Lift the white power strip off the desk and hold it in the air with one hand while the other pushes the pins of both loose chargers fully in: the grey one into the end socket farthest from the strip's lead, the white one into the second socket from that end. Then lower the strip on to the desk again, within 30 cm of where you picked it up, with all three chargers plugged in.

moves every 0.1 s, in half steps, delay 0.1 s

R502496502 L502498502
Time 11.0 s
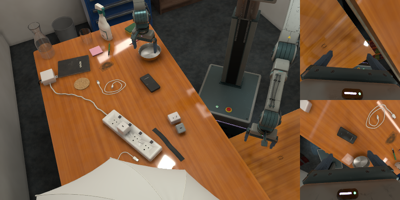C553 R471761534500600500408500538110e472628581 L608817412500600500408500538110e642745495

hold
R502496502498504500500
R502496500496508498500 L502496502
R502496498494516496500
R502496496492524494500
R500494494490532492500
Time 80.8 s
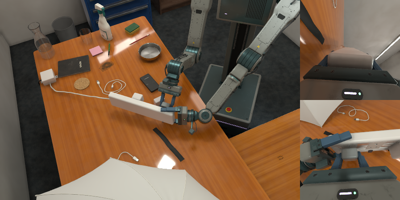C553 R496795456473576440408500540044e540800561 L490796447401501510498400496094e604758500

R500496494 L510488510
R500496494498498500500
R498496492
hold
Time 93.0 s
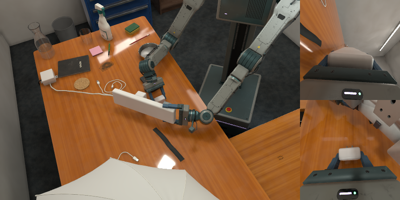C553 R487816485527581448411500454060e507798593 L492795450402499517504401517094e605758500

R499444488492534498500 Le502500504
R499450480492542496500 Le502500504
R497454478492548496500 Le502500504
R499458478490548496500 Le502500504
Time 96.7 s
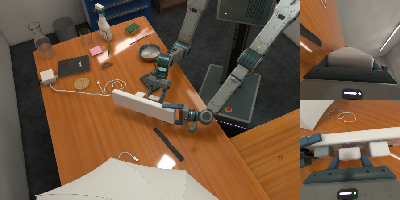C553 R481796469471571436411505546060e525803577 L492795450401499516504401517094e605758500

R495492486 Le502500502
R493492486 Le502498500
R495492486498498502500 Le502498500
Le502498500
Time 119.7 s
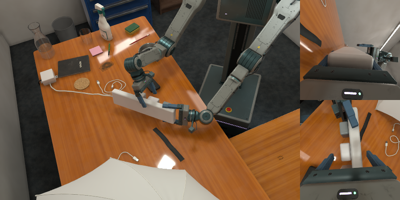C553 R475785469528589464453480414105e498777559 L492795450402499517504401517094e605758500

R465440604477526531500 L510492510510500502500e504502506
R467450608474526533500 L510494510516500499500e504504508
R469454606474526533500 L510496510520502497500e504508510
R476460593477522529500 L510498508524502495500e504510510
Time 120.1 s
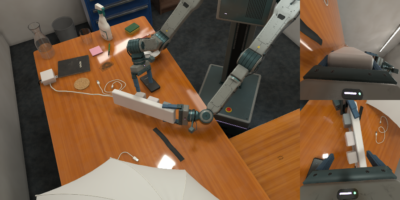C553 R469777483510587452447463423105e493781575 L492795450401501517502401512094e605759500

R482466575481518523500 L510500508526500495500e505512512
R490476551487512517500 L510500506528500493500e505510512
L510504508530498493500e505510512
L510504510532500492500e502506510
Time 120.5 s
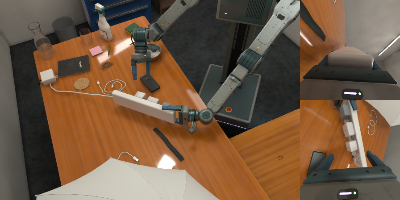C553 R466773494494582443446449433105e485781596 L492797450402505517495400500094e605761501

R502494504 L510504510534500492500e502504508
L513504511536500494500e502502506
L513506511538500492500e502500504
L513506511538500492500e502500504
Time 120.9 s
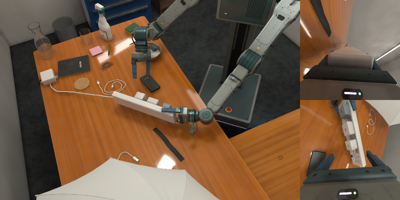C553 R466773495493581442446448434105e484780598 L492799451402509518488402483094e606762503

L513508511538498492500e502498502
L513508511540498492500e502498504
R504494502 L513508511540498492500e502498504
L515508513542498490500e502500500
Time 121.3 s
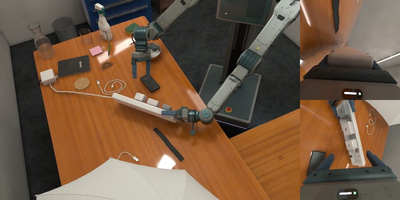C553 R466772495493581442446448434105e484780598 L493802452403513518481408465094e606763503

L515508511542498490500e502498500
L515508511542496490500e502500502
L513508511542496490500e502498500
L513508513542496490500e502498502
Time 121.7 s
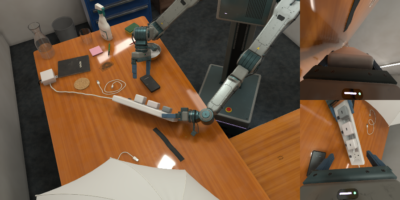C553 R466772495493581442446448434105e484780598 L494805453403517520475420446094e606764503

L513508515542496490500
L513506517542498490500
L515506517540498490500
L515506517540498490500
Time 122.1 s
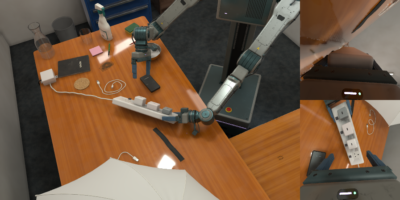C553 R466772495493581442446448434105e484780598 L495809454405521522470436430094e606764503

L515506517540496490500
L513506517540496490500
L513504517538496490500
L513504517536496490500
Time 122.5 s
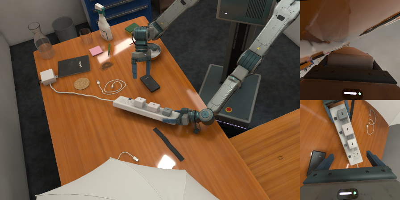C553 R466772495493581442446448434105e484780598 L496811456406525524466456417094e606763503

L515504517536496490500
L515504517534496490500
L513504515531496488500
L513506515529496489500
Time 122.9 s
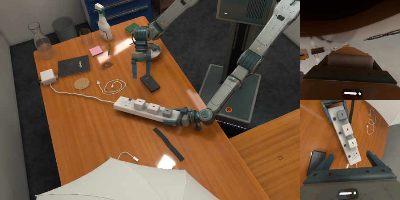C553 R466772495493581442446448434105e484780598 L497814457408529527465474410094e606764504

L511506516527496489500
L513506515525496489500
L513508515522496489500
L513508513519496487500
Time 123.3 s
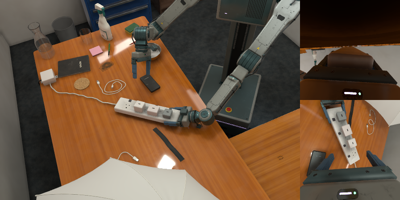C553 R466772495493581442446448434105e484780598 L497816459409531529467488406094e606764503

L511508514515498487500
L508506510511498487500
L508504508
L506502506
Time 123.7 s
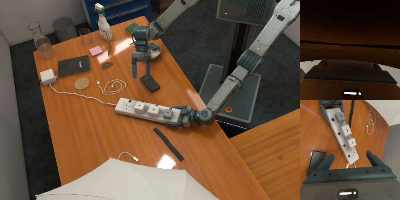C553 R466772495493581442446448434105e484780598 L498817460410531529469499405094e607766505

hold
L504498502498502494490
L504496502498502494490
L504496502498502494490
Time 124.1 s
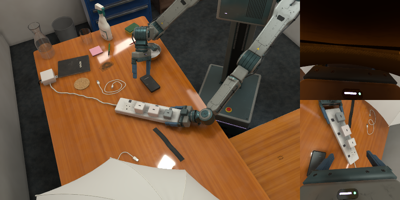C553 R466772495493581442446448434105e484780598 L498818460410532529469500405094e607766505

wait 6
R500498502
hold
hold
hold
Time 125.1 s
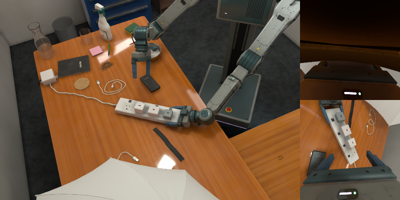C553 R466772495493581442446448434105e484780598 L498818460410533529469500405094e607766505

R502496502
L506500504498502494500
L504502504
L504506506498502492500
L504508506496504490500
L504510506495504488500
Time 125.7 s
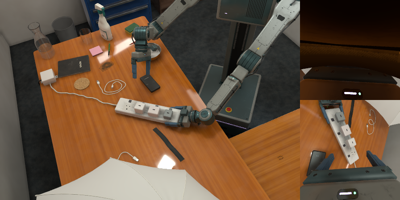C553 R466772495493581442446448434105e484780599 L498818460410533529469500405094e606765504

L504508506495504488490
L506504506495504488490e492482498
L506502506498502490490
hold
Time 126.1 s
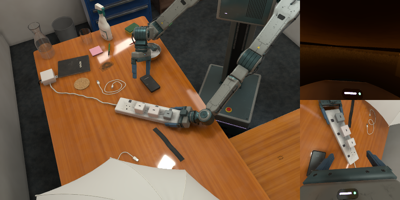C553 R466772495493581442446448434105e484780599 L498820460411535529468500405094e605761502

L506498504498502494500
hold
hold
L504498504
Le496496502
